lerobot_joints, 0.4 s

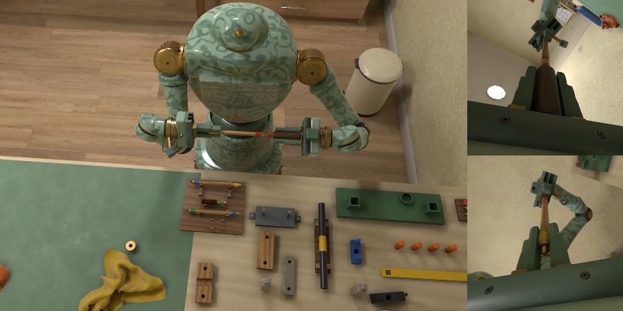R joints 50 -7 8 133 -134 126 16, 423 -53 258, 0 100 0, 25 0 -97, 12. L joints 44 40 1 130 -78 77 -37, 423 136 259, 1 -100 1, 96 1 -28, 25. Torso joints 163. Base. Camera 1042 39 1295, -46 -3 -89, -7 100 0
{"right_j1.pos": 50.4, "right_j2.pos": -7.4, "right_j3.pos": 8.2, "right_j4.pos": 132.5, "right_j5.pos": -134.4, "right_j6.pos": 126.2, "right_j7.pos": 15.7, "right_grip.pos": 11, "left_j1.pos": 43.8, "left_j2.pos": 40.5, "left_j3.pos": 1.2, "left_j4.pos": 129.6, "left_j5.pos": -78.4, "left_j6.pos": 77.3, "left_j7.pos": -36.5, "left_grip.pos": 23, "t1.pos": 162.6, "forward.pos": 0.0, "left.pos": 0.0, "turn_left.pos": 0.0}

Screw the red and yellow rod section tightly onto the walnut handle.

{"right_j1.pos": 50.5, "right_j2.pos": -8.1, "right_j3.pos": 8.5, "right_j4.pos": 132.4, "right_j5.pos": -135.0, "right_j6.pos": 127.0, "right_j7.pos": 69.3, "right_grip.pos": 0, "left_j1.pos": 44.2, "left_j2.pos": 37.5, "left_j3.pos": 2.8, "left_j4.pos": 129.6, "left_j5.pos": -81.7, "left_j6.pos": 81.2, "left_j7.pos": -90.2, "left_grip.pos": 0, "t1.pos": 162.2, "forward.pos": 0.0, "left.pos": 0.0, "turn_left.pos": 0.0}
